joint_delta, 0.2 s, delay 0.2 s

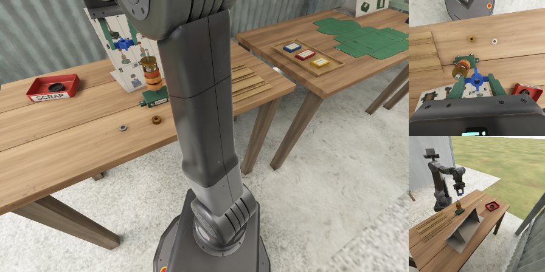R joints -54 21 58 0 100 16, 387 347 1058, 0 0 -100, -63 78 0, 53. Torso joints 267. Base. Head 11 51. Camera -95 17 1303, 62 12 -78, 20 -98 0

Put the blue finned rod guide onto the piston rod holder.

R569508513497477417490 B500500500
